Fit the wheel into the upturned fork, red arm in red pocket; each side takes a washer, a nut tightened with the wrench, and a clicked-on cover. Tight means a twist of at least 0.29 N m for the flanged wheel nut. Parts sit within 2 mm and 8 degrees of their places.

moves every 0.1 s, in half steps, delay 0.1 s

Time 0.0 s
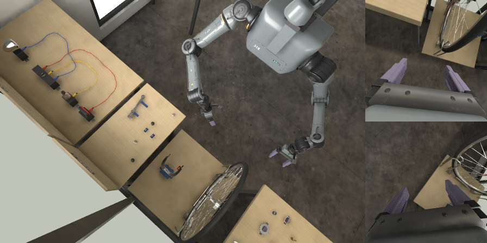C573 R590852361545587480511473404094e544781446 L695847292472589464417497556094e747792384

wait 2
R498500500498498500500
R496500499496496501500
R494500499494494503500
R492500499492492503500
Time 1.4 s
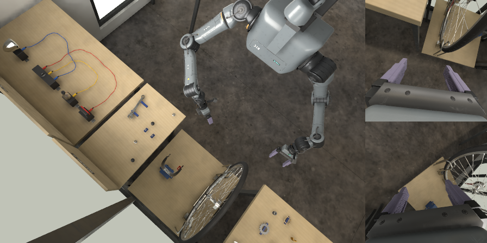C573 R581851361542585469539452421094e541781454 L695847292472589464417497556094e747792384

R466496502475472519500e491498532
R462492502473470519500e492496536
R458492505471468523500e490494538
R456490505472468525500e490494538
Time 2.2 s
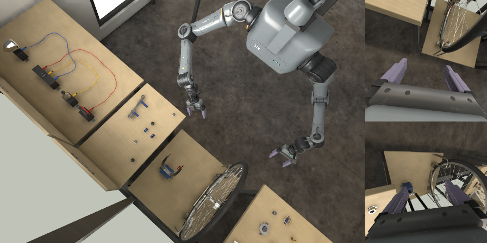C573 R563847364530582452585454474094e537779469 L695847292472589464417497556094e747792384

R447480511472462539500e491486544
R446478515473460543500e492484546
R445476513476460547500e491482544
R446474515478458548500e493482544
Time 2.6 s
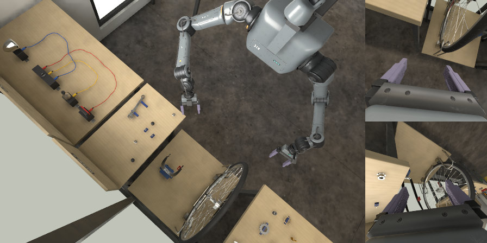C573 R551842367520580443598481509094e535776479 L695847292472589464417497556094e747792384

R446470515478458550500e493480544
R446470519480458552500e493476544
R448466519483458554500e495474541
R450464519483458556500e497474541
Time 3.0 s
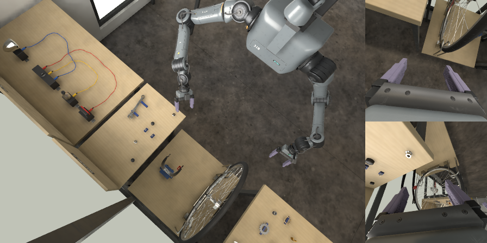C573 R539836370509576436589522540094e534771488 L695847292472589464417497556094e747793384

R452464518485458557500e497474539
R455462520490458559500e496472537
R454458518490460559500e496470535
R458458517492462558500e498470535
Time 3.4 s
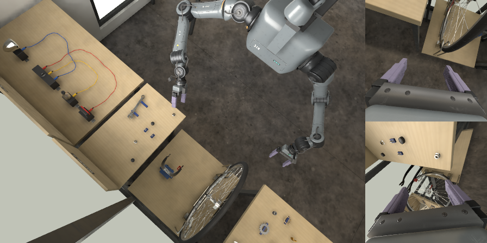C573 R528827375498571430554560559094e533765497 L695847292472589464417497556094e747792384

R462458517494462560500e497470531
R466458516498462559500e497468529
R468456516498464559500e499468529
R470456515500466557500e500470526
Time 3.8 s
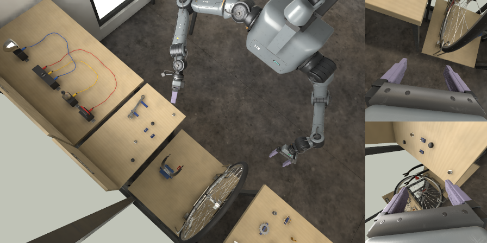C573 R520817378488566426505575566094e532758504 L695847292472589464417497556094e747793384

R474458515501466555500e500470524
R478458512501468555500e500468522
R482460511503470552500e499468520
R486462511504472550500e499470518
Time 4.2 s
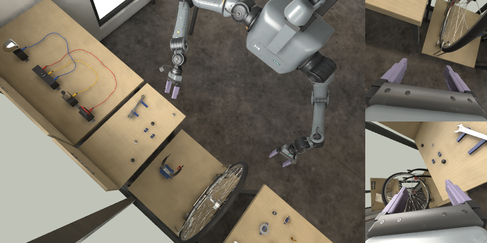C573 R515808381481560422457566562094e532751509 L695847292472589464417497556094e747792384

R485462509504472548500e501474516
R487462506504474546500
R491466506505478542500
R493468505504480538500
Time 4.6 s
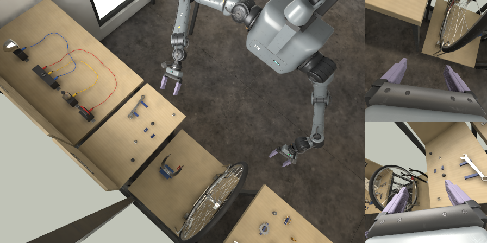C573 R512800383476555420426543552094e532745513 L695847292472589464417497556094e747792384

R493472505504480536500
R497474505504482534500
R498476502503486530500
R498480502504488524500
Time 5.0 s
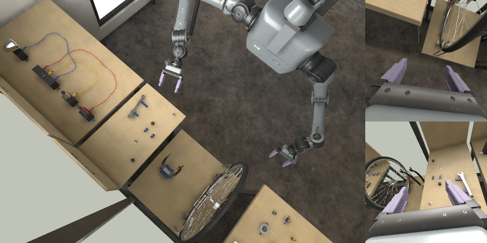C573 R511794384473551418411519541094e532739515 L695847292472589464417497556094e747792384

R498484502503488520500
R498486500503490518500
R498490500502494514500
R500492500500496510500
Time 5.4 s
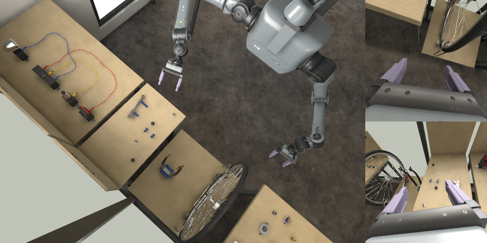C573 R511790385472549418406504534094e532736516 L695847292472589464417497556094e747792384

R500494502501496506500
R500498502500498502500
hold
hold
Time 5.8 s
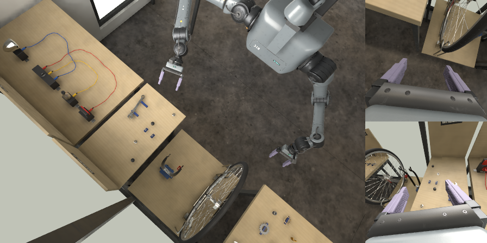C573 R510789385472548417405500532094e532735516 L695847292472589464417497556094e747792384

L479482495508500509481e505494469
L456462489516502520500e519474434
L436440481521504529500e531452406
L422426481526504536500e532438391
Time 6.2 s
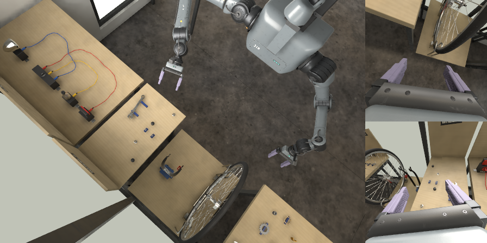C573 R510789385472548417405500532094e532735516 L688842290463588471419484556094e748790377

L411418481531504539500e527428388
L407412479534506543500e516422392
L407410477534506545500e506422402
L407408477534504543500e489436415
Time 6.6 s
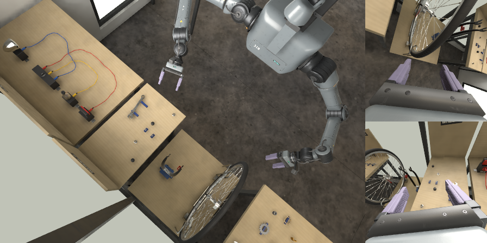C573 R510789385472548417405500532094e532735516 L669824286437577492431449551075e754775354

L407406477534504543500e469464428
L408406475534504545500
L408406475534504545500e444500445
L411406477532506543500e438500448
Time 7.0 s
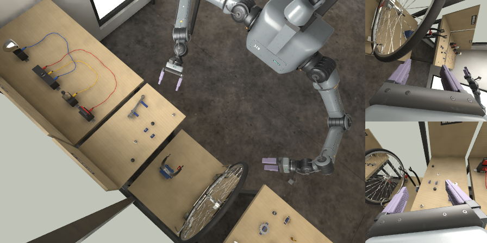C573 R511789385472548417405500532094e532735516 L649804281416553512454418535075e748767338

L419412477529504540500
L426422480528504536500e437508466
L443440485521504527500e457498475
L463456486514502520500
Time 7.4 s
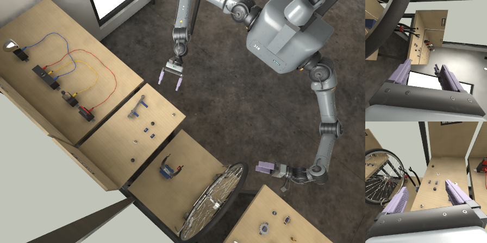C573 R510789385472548417405500532094e532735516 L631785277406523524480403516075e734768328

L481478493508500511500
hold
hold
hold
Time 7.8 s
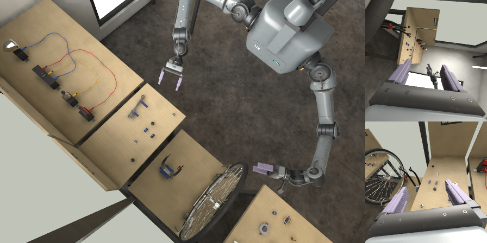C573 R510789385472548417405500532094e532735516 L628781276404516525487402511075e729768325

hold
hold
B503501500
B512506499
B524512499
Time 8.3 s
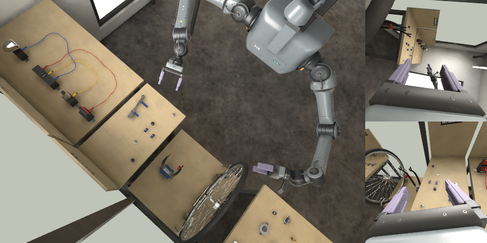C573 R510790385472549417405500532094e532735516 L628781275404516525487402511075e729768325

R499498492 B535518499
B545522498
B551525497
B554526498
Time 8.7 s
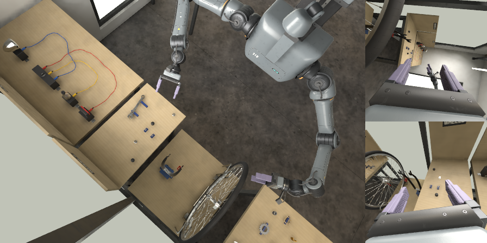C573 R507790370472549417405500533094e528735501 L623781260405516525487402511075e725768309

B554526498
B551525498
L500500500 B544522498
B535517498
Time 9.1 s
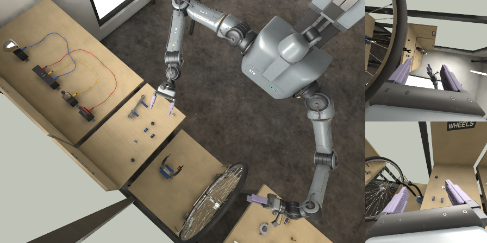C573 R499789345471548417406500533094e522735476 L616781234405516526487402511075e718768283

B524511499
B511505500
hold
hold
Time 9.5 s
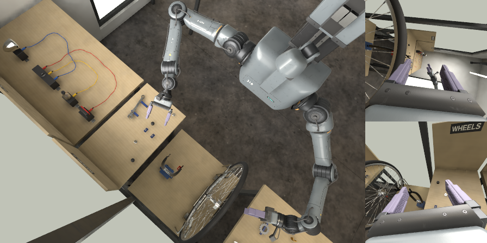C573 R496789333471548417406500534094e519735464 L612781222405516526487402512075e714768271

hold
hold
hold
hold
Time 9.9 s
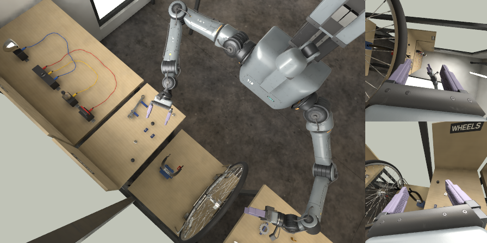C573 R496789334471548418406500534094e520735465 L612781223405516526487402511075e714768271

L503528506498500502500
L506558511496500503500
L507578519495500505500
L506582521493500505500
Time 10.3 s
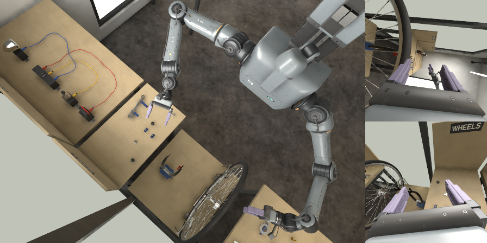C573 R496789334471548418406500534094e520735465 L613787224405515526488402513075e715770273

L497580521495500505500
L483570519497500505500
L465546518
L450520517498500500500
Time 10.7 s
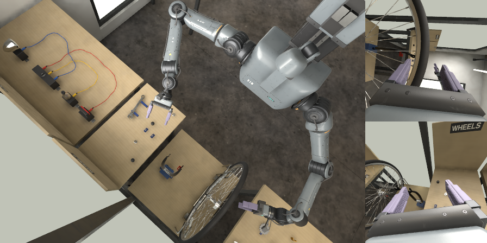C573 R496789334471548418406500534094e520735465 L612804228404512526492402517075e714775276

L449508513
L455504510
L459506511
L465504510
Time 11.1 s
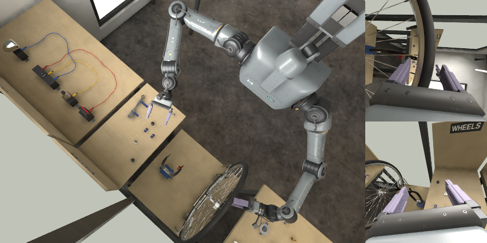C573 R496789334471548418406500534094e520735465 L601807231404512526492402517075e708778276

L479502506
L494500501
hold
hold
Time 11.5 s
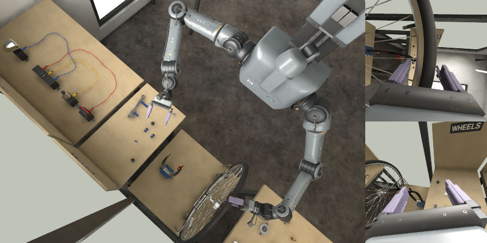C573 R496789334471548418406500534094e520735465 L596808233404512526492402517075e705779276

L500500500500500500460
L500500500500500500460
L500500500500500500460
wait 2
L500500500500500500460
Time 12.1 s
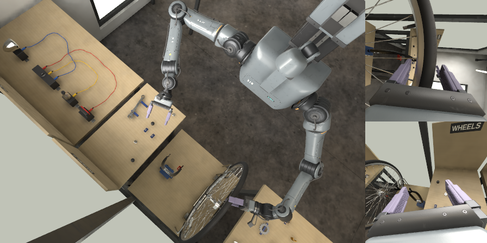C573 R496789334471548418406500534094e520735465 L597808233404512526492402517065e705779276

L500500500500500500460
L500496500500500500490
L500494500500500502490
L500484500500500502490
L500472500498500502500
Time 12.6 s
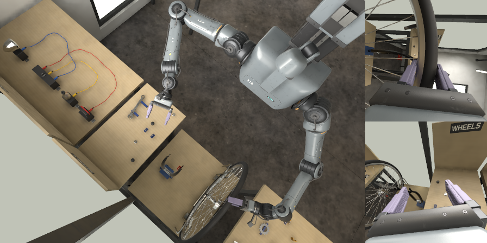C573 R496789334471548418406500534094e520735465 L597809233404513525492402517047e705780276

L502454498e505500503
L501438492e506498501
L496426490
L499410494
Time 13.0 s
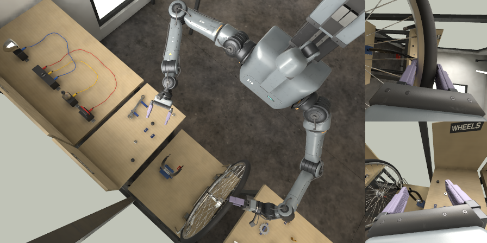C573 R496789334471549418406500534094e520735465 L597803234404514525491402517047e706780277

L499392494
L499382492
L497378494
L499378496
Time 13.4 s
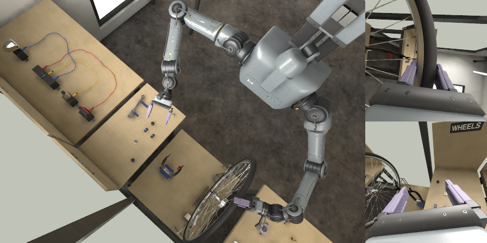C573 R496789334471549418406500534094e520735465 L597783233404514525490402516047e709776275

L498382498e491484483
L494380501497502507500
L489380504
L483380507
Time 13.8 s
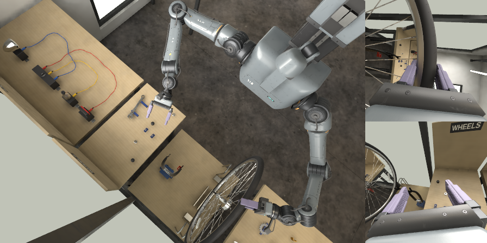C573 R496790334471549418406500534094e520735465 L596759234404515525489402517047e708771271

L478382512
L471384519
L466388524
L462390527
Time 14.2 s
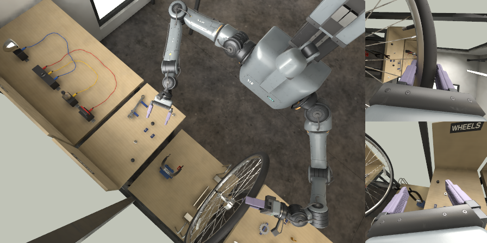C573 R496789334471549418406500534094e520735465 L592735237404514525490402517047e703764264

L460388527e445470477
L458388529
L458390529e455450475
L460390529e466442477
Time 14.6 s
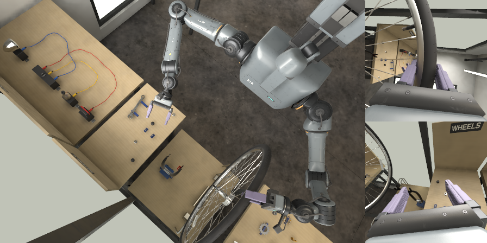C573 R496789334471549418406500534094e520735465 L583714244404514525490402517047e691755258

L460388529e458438481
L460388529e451436484
L458388529e459424487
L459390531e458420491
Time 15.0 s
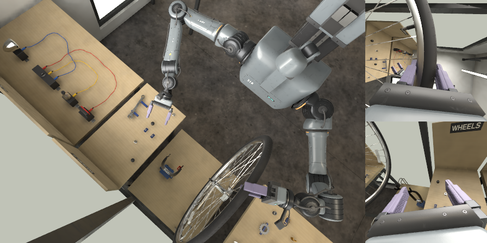C573 R496790334471549418406500534094e520735465 L574693251404514525490402517047e681740253

L457396536e449430499
L452406539e446436503
L449416543e444448507
L447426546e447460511
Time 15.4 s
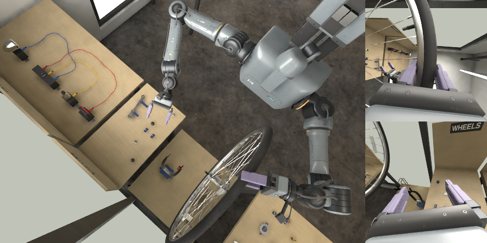C573 R496789334471548418406500534094e520735465 L564673259404514525490402518047e671723252

L445434546
L445442546
L445448546
L445450548
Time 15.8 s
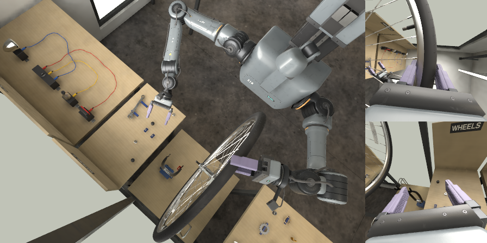C573 R496790334471549418406500534094e520735465 L552661269404514525491402518047e658713256

L443456548
L443468548
L445480548
L447494546
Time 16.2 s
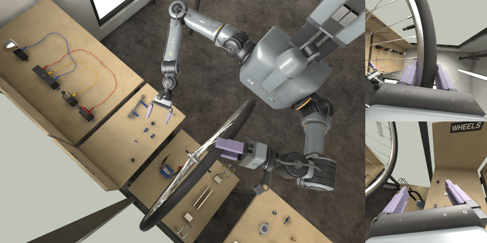C573 R496790334471549418406500534094e520735465 L539655280404513525491402518047e648705261

L449512543
L453532536
L472556525
L488574510
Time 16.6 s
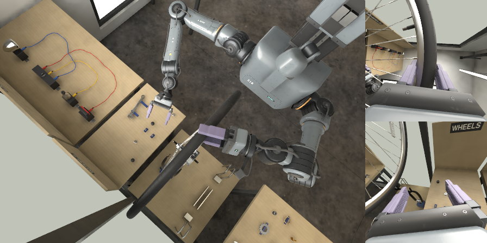C573 R496790334471549418406500534094e520735465 L528659290404512525492402518047e641707264

L496584501
L500586500
L500586500
L500586498
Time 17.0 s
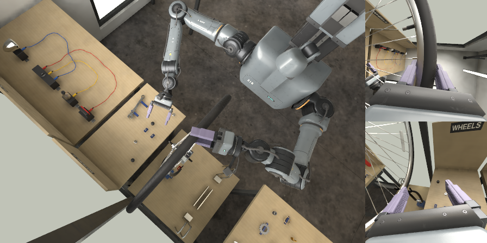C573 R497790334471549418406500534094e520735465 L526679292404512525492402518047e643724261

L500584498
L500580498
L500570500
L500556500
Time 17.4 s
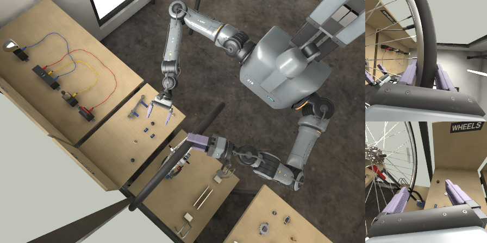C573 R497790334471549418406500534094e520735465 L526700291404512525492402519047e648740261

L500540500
L498532498
L497526496
L500522498
